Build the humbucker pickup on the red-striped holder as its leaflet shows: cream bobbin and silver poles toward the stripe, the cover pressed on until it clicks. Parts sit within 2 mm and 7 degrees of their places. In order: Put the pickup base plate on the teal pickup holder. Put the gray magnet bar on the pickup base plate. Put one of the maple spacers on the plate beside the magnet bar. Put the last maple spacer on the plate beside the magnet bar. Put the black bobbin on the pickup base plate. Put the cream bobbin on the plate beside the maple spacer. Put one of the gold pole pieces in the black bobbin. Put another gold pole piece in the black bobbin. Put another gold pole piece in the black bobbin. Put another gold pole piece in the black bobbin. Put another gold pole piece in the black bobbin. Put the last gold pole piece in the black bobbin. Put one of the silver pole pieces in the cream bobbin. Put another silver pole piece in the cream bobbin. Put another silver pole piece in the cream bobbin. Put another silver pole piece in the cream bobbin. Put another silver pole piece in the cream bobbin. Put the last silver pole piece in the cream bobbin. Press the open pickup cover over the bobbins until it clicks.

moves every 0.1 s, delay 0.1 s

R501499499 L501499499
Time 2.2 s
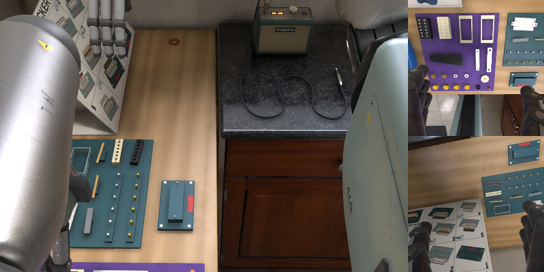C549 R462619424500600499490499401126t500425645i523574647m500574647r477574647e537531421 L457628319500600500510500599126t500576645i523426647m500426647r477426647e484532251

Ri500503499r500503499
Ri500511495r500511495
Ri500517491r500517491
Ri500520489r500520489
Ri500514491r500514491
Ri500513490r500513490
Ri500506495r500506495
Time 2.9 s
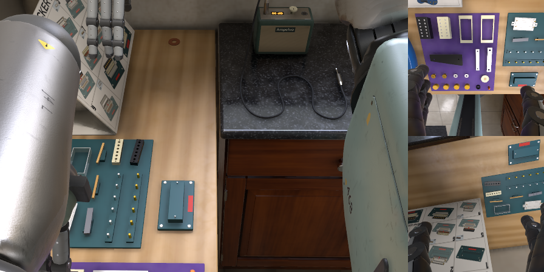C549 R461619424500600499490499401126t500425645i523595636m500574647r477595636e536531421 L457628319500600500510500599126t500576645i523426647m500426647r477426647e484532251

Ri500509492r500509492
hold
Ri500504496r500504496 B498505500
Ri500503497r500503497 B492517500
Ri500503497r500503497 B486531500
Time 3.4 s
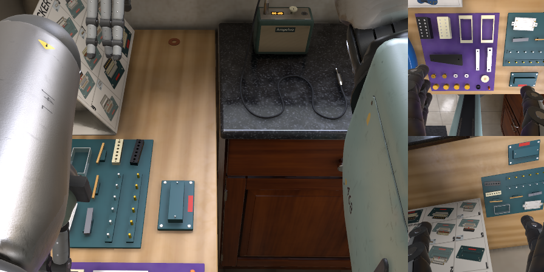C549 R461619423500600499490499401126t500424645i523601631m500574647r477601631e537531420 L457628318500600499510501599126t500576645i523426647m500426647r477426647e485532250

Ri500503498r500503498 B482540500
B482539500
Ri500503497r500503497 B485532500
Ri500501499r500501499 B493516500
hold
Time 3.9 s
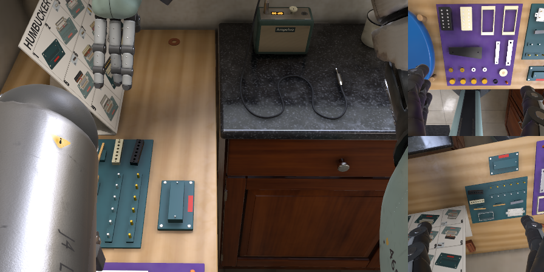C549 R469617401499600500490500400126t500424645i523602630m500574647r477602630e543531401 L464627296500600501510499599126t500576645i523426647m500426647r477426647e491532231

hold
hold
hold
hold
hold
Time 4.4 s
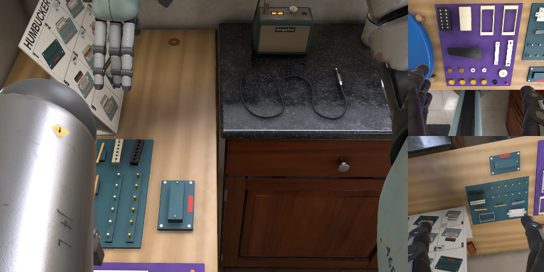C549 R468620404500600499490499401126t500424645i523602629m500574647r477602629e543531401 L463628299500600499510501599126t500576645i523426647m500426647r477426647e491533231

hold
hold
hold
hold
hold
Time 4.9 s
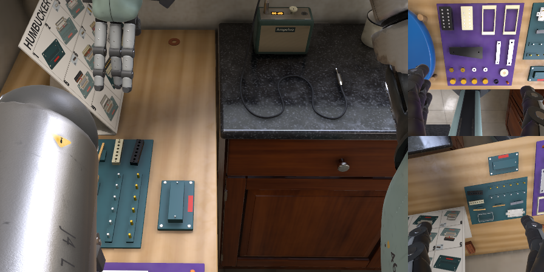C549 R468619403500600499490499401126t500424645i523602629m500574647r477602629e543531400 L463628298500600499510501599126t500576645i523426647m500426647r477426647e491533230

R502497498
R503497502500501501500
R504497506499502502500
R505496508498503502500
R506495509498504502500
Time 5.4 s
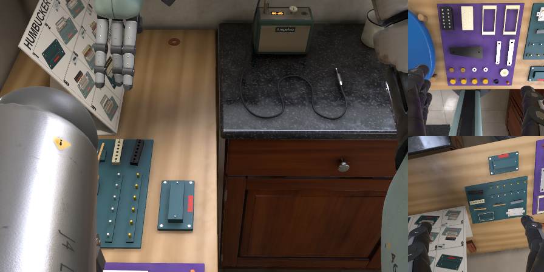C549 R469618404498600499489499401126t500424645i523602629m500574647r477602629e545532401 L464628298500600500510500599126t500576645i523426647m500426647r477426647e491532230

R507494510498505503500e511500504
R509494511498505504500e514500505
R510494512497506504500e516503508
R511495513496506504500e516506510
R511496514496506505500e518508510
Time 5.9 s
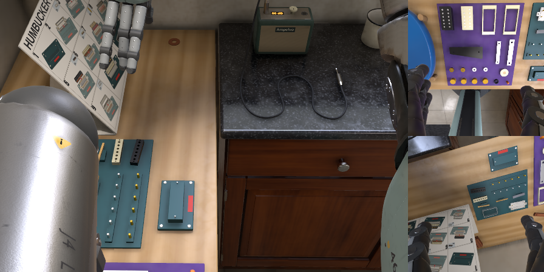C549 R472616411492600494480493402126t500424645i523602629m500574647r477602629e553533405 L464628298500600500510500599126t500576645i523426647m500426647r477426647e491532230

R511497514495507505500e520509511
R512499513494507505500e520511511
R512500512493507505500e520513512
R512502510493507506500e521516512
R510504508492507506500e521518512
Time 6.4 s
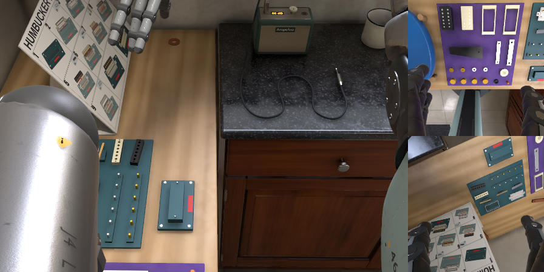C549 R478615419481597485469480407126t500424645i523602629m500574647r477602629e566539412 L464628298500600500510500599126t500576645i523426647m500426647r477426647e491533230

R509506505491506506500e519522512
R506508502490506506500e517524512
R504510499489505506500e516528513
R501511495489504506500e514529512
R498512491489503506500e511531511
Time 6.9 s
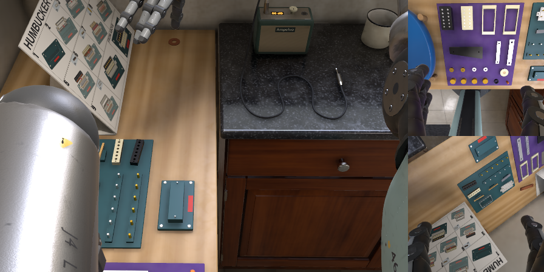C549 R481619421468590471462459417126t500424645i523602629m500574647r477602629e577551418 L464628298500600500510500599126t500576645i523426647m500426647r477426647e491533230

R495512486488502507500e507533510
R491512482487501507500e504536510
R488511477487500506500e496535508
R484512472488499505500e491536507
R483512468488498504500e488536506
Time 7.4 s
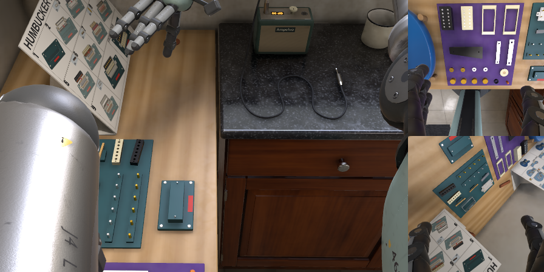C549 R476625413457576452466437430126t500424645i523602629m500574647r477602629e581569424 L464628298500600500510500599126t500576645i523426647m500426647r477426647e491532230

R482512466489496503500e483534505
R481512461489495502500e478533503
R482514459491495500500e475531502
R483513455492493499500e471527499
R483513453494492498500e467521497
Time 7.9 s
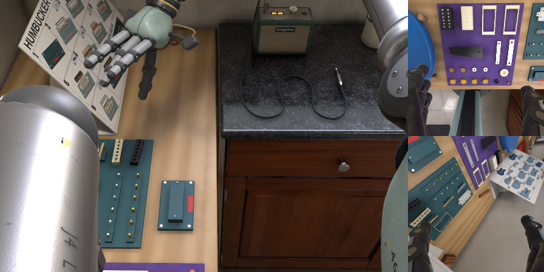C549 R466633394458563435473423443126t500424645i523602629m500574647r477602629e572587426 L464628298500600500510500599126t500576645i523426647m500426647r477426647e491532230

R484513451496491497500e463516496
R486511451498491496500e462511494
R489509453500490496500e461507492
R491508454501490496500e461502491
R492506458503490496500e461497489
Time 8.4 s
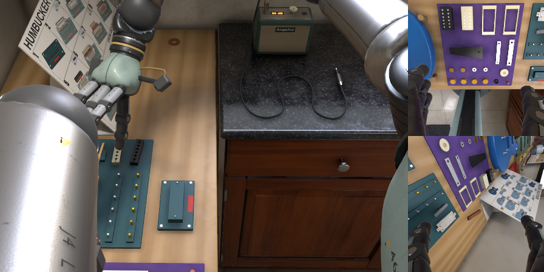C549 R457640368474561425478421443126t500424645i523602629m500574647r477602629e553594423 L464628298500600500510500599126t500576645i523426647m500426647r477426647e491532230

R494505460506490496500e460491488
R496504465508490496500e463486485
R497502469509491497500e465482486
R497501476510492498500e469479485
R498500481511492498500e470478483
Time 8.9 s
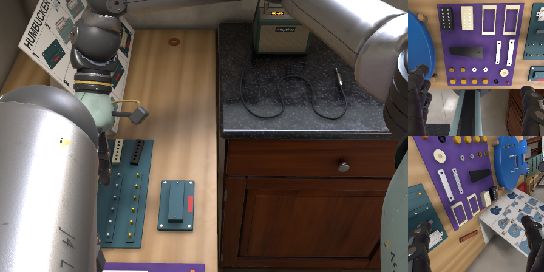C549 R454643348493570429484429431126t500424645i523602629m500574647r477602629e534588417 L464628298500600500510500599126t500576645i523426647m500426647r477426647e491532230

R498499486512493498500e472475481
R498498491514494499500e476472482
R498496496514495499500e479469481
R498495500514496499500e482470481
R497494504514497500500e485470481
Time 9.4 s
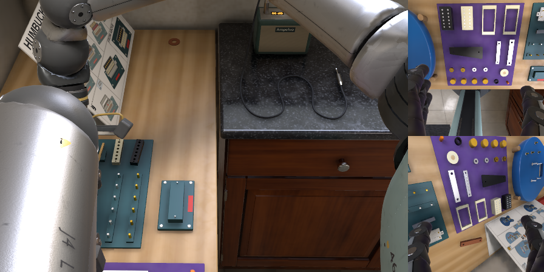C549 R453643343503585447491448415126t500424645i523602629m500574647r477602629e521574408 L464628298500600500510500599126t500576645i523426647m500426647r477426647e491533230

R497493508514498501500e488472482
R497491511514499501500e490473482
R497491512513499501500e492474482
R497490513513499501500e494475483
R497489514512500501500e496477484
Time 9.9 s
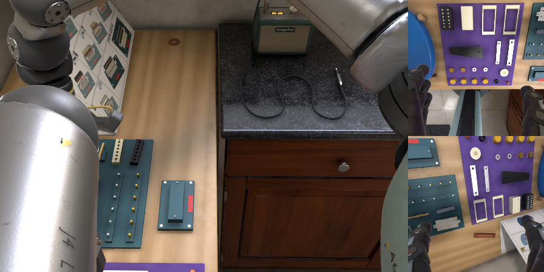C549 R450640348504595470495471405126t500424645i523602629m500574647r477602629e516558399 L464628298500600499510500599126t500576645i523426647m500426647r477426647e491532230

R498488515511501502500e498478485
R498488515510501502500e498481486
R499488513509501501500e498484487
R499489512508501501500e498486488
R499491510507501501500e499488490
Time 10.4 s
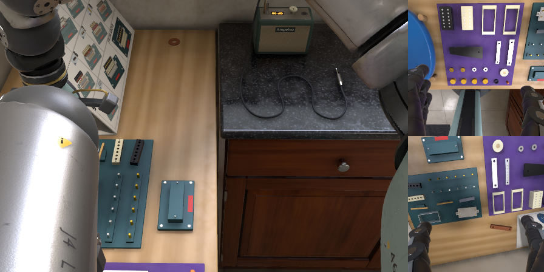C549 R449634357502599489494490401126t500424645i523602629m500574647r477602629e516547393 L464628298500600500510500599126t500576645i523426647m500426647r477426647e491532230

R499491508505501501500e499490491
R500493505504500501500
R501495504503500501500
hold
hold
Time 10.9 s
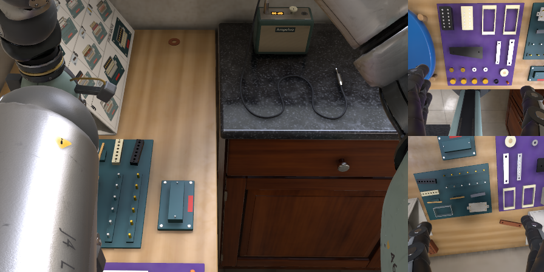C549 R448631362500600498493498400126t500424645i523602629m500574647r477602629e517542390 L464628298500600500510500599126t500576645i523426647m500426647r477426647e491533230

R501499499
hold
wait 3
R502498498
R502498497
hold
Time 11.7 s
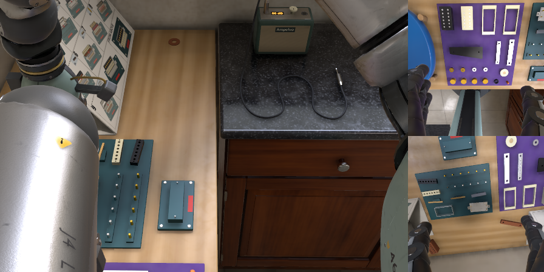C549 R448631362500600499493498400126t500424645i523602629m500574647r477602629e517542390 L464628298500600500510500599126t500576645i523426647m500426647r477426647e491532230

hold
R501501499
R499509499t500504500m500496500
R496519499t500507500m500493500
R492532499t500510500m500490500
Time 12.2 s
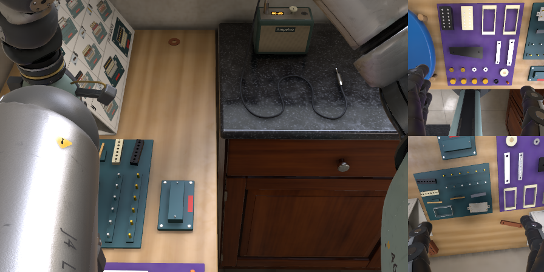C549 R447634362500600499493499400126t500426645i523602629m500571647r477602629e516543390 L464628298500600500510500599126t500576645i523426647m500426647r477426647e491532230

R489543498t500511500m500490500
R487548499t500510500m500491500e478532496
R487550499m500496500e478538496
R487549499t500501500m500500499e479541495
R487550499501500501500t500498500i500498501m500495500r500498501
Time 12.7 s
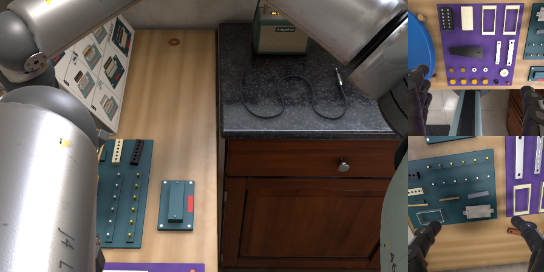C549 R440658362500600498493498400102t500440646i523602629m500559647r477602629e507557389 L464628298500600500510500599126t500576645i523426647m500426647r477426647e491532230

R485545499t500496499i500500499m500500499r500500499e482537489
R485539498t500501499i500501499m500498500r500501499e483535486
R487529499i500502499m500498500r500502499e487524486
R490519499500499501500t500506501i500500501m500492501r500500501e490515487
R495508499t500502500i500500501m500501500r500500501
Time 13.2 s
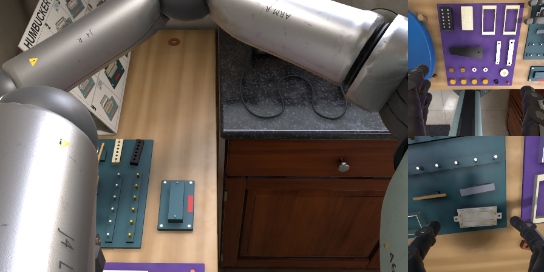C549 R432680362500600499493499400100t500439645i523603628m500557647r477603628e498575383 L464628298500600500510500599126t500576645i523426647m500426647r477426647e491532230

Rm500502500
hold
Ri500501499r500501499
hold
hold
R499505498
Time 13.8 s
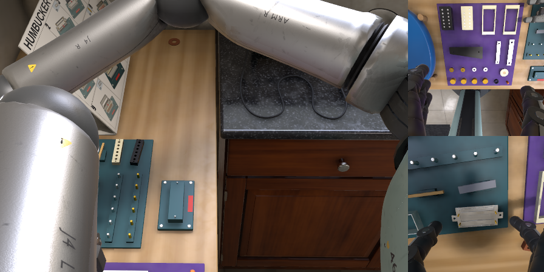C549 R431681361500600499493499400099t500441645i523601630m500557647r477601630e497577382 L464628298500600500510500599126t500576645i523426647m500426647r477426647e491532230

R498512497
R499516497
R500514498t500502500m500499500
R501509499t500506500m500495500
R502504499t500509500m500492500
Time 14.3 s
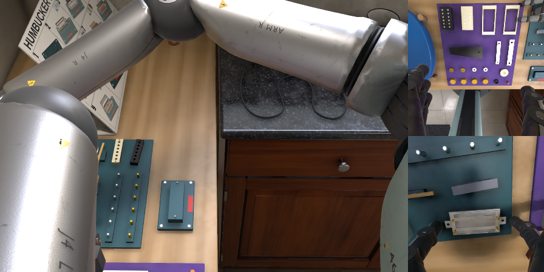C549 R430688361500600499493499400098t500441645i523601630m500557647r477601630e495581380 L464628298500600500510500599126t500576645i523426647m500426647r477426647e491532230

Rt500502500i500501499m500498500r500501499
Rt500504501i500499500m500493501r500499500
Rt500504501i500496503m500493501r500496503
Ri500495504r500495504
Rt500505500i500496503m500493500r500496503
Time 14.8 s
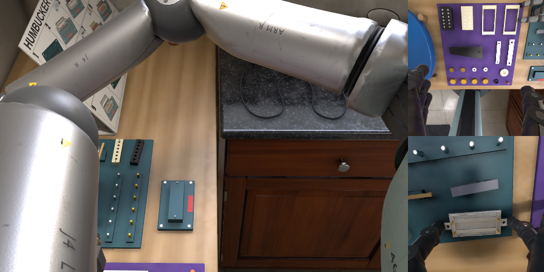C549 R430688361499600499493499400089t500445646i523596635m500552647r477596635e495581380 L464628298500600500510500599126t500576645i523426647m500426647r477426647e491532230

Rt500505500m500492500
R501495500t500505500
R503489500t500505500i500501499r500501499
R509484500m500492500
R518482501
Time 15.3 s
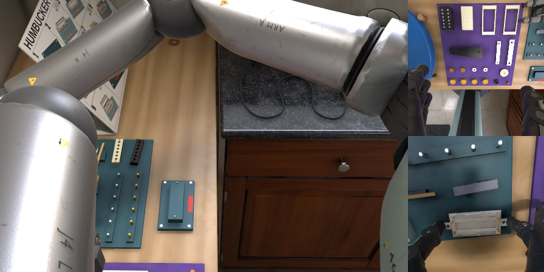C549 R431686361499600499493499400087t500446645i523590640m500551647r477590640e496580381 L463628298500600500510500599126t500576645i523426647m500426647r477426647e491532230

R532486504
R544492506500499500500
R549497507e527493533
R549499507500499500500e526494528
R550499507500499499500
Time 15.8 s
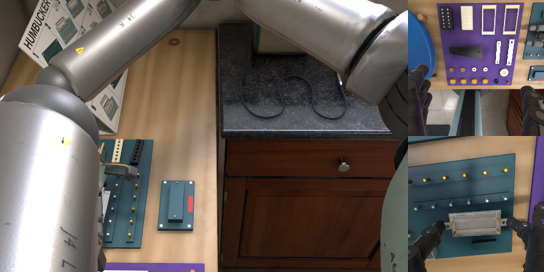C549 R451681364499600499495499400087t500446645i523588640m500551647r477588640e507575396 L464628298500600500510500599126t500576645i523426647m500426647r477426647e491532230

R549499506500498499500
R549499506
R549499507500499500500
R545501506500499500500e532512523
R538503505500499499500
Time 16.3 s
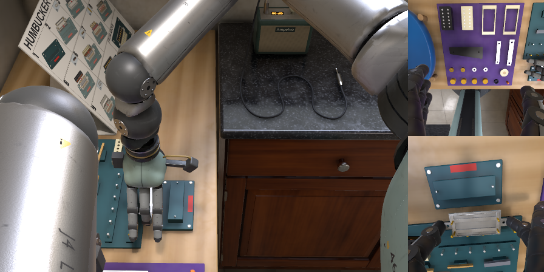C549 R477681368498600499497499400087t500446645i523588640m500551647r477588640e525575411 L464628298500600500510500599126t500576645i523426647m500426647r477426647e491533230

R528504503500499499500
R519504502
R510502500
hold
hold
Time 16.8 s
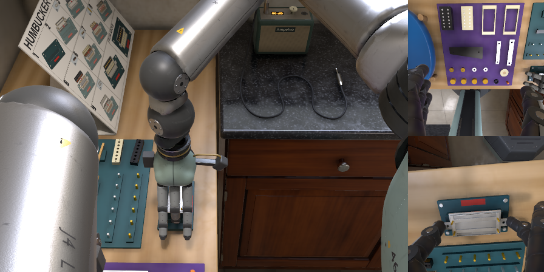C549 R488683370499600499498499400087t500446645i523588640m500551647r477588640e535579417 L464628298500600500510500599126t500576645i523426647m500426647r477426647e491532230

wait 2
R500500500
R499501501
R499501501
R499501500
R499501499
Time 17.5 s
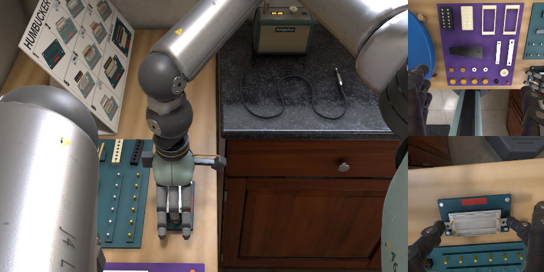C549 R488684370499600499498499400087t500446645i523588640m500551647r477588640e535579417 L464628298500600500510500599126t500576645i523426647m500426647r477426647e491532230

R500501499
R500501499
hold
R501501499
R501501499
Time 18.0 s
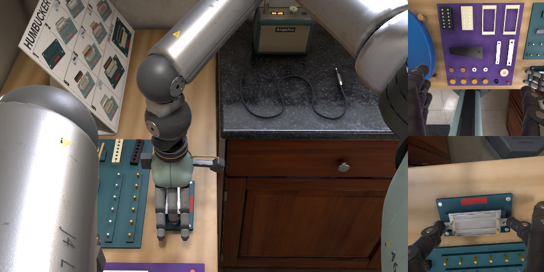C549 R487685370499600499498499400087t500446645i523588640m500551647r477588640e534580417 L464628298500600500510500599126t500576645i523426647m500426647r477426647e491532230

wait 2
R501500499
hold
R501500499
R501500499t500504500i500503498m500494500r500503498
Rt500501500i500501499m500498500r500501499
Rt500499500i500501500m500501500r500501500
hold
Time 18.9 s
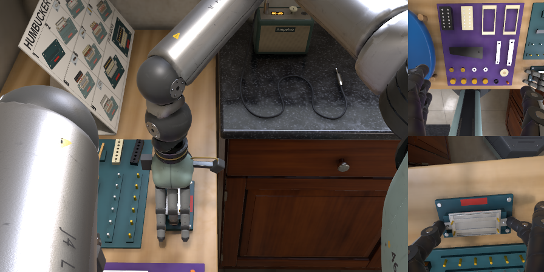C549 R487686370499600499498499400088t500446645i523587641m500551646r477587641e534580417 L464628298500600500510500599126t500576645i523426647m500426647r477426647e491532230

Rt500499500m500501500
Rt500499500m500501500
Rt500497500i500498501m500503500r500498501
Rt500494500i500504497m500505500r500504497
Rt500496500i500509493r500509493
Rt500498500i500512491r500512491
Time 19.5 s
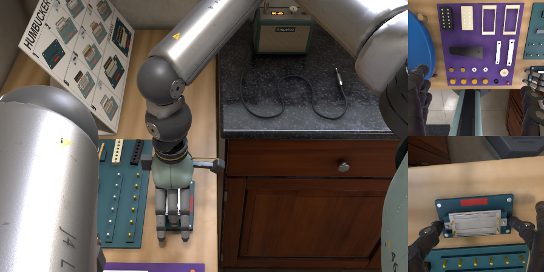C549 R487686370499600499498499400096t500442645i523589640m500556647r477589640e534580417 L464628298500600500510500599126t500576645i523426647m500426647r477426647e491532230

Ri500510492m500501500r500510492
Ri500507494r500507494
R501498499
R501494499i500503498r500503498
R501489499t500502500m500498500
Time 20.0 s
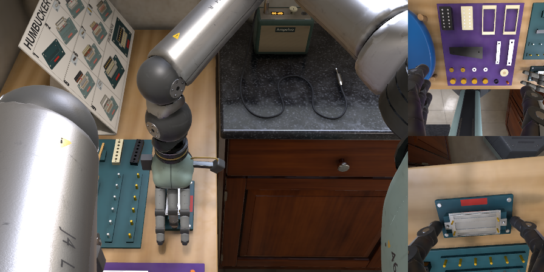C549 R487686370499600499498499400098t500441645i523601630m500557647r477601630e534580417 L464628298500600500510500599126t500576645i523426647m500426647r477426647e491532230

R499484498500502500500t500505500m500494500
R495483497500505500500t500509500m500491500
R489488495500510501500t500511500m500489500
R486494493500515500500m500489500
R484497493500517500500t500507500m500488500e483496490
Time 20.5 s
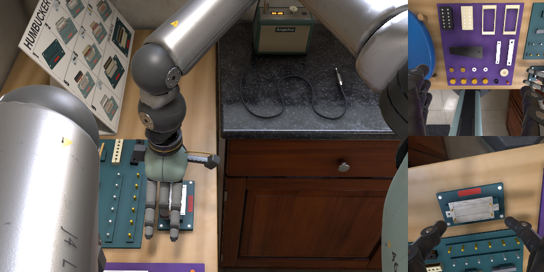C549 R484679369499600499487499401081t500449645i523603629m500548646r477603629e534578417 L464628298500600500510500599126t500576645i523426647m500426647r477426647e491532230

R483498492500518501500t500505500m500488500
R483498492500518501500t500506500m500488500
R483498492500518501500t500507500m500488500
R483499493500518500500t500508500m500488500
R483499493499518501500t500509500m500488500
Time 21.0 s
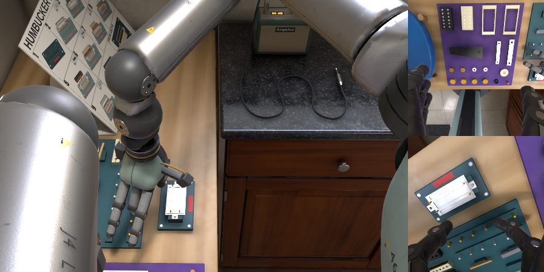C549 R474679365498600499454498411056t500457645i523603629m500531647r477603629e526577412 L464628298500600500510500599126t500576645i523426647m500426647r477426647e491533230

R483499492499517501500t500510500m500489500
R483499492500517501500t500512500m500495500
R483499492500518501500t500512500m500495500e485498488
R484499492500518501500t500513500e486500489
R483498492500518501500t500502499e487502490
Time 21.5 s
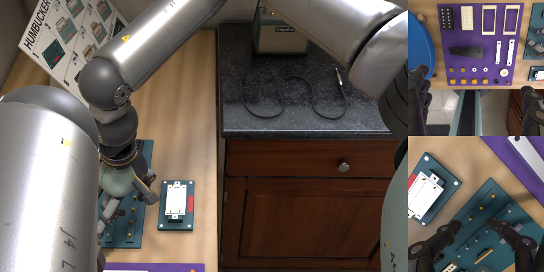C549 R464679362497600499427497432031t500471645i523603629m500520647r477603629e518577407 L464628298500600500510500599126t500576645i523426647m500426647r477426647e491533230

R483499492500517501500t500504499i500498502m500492498r500498502e486503488
R483499492499517501500t500503500i500500499m500499500r500500499e486504487
R483499492499518500500t500505500m500501500e486503487
R484500492500518500500t500505500i500501499r500501499
R484502492500518501500t500502499i500502498m500498499r500502498
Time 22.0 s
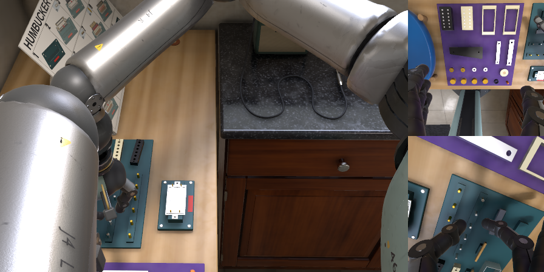C549 R454679358496600499409496459021t500478645i523600632m500516646r477600632e511578401 L464628298500600500510500599126t500576645i523426647m500426647r477426647e491532230

R483502492500518501500t500502500m500501500
R484503493500517501500i500504496r500504496
R485504493500516501500m500502501
R488504494500514501500i500504496r500504496
R494502496500509501500
